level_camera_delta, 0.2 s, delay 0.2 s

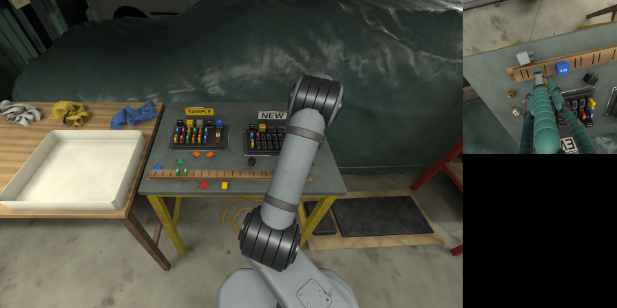R 245 689 543, 0 100 -1, -86 0 -51, 34. Base. Head 0 49. Camera 756, 0 75 66, 100 0 0

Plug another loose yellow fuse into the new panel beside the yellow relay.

R475471560504444500491 B500500500
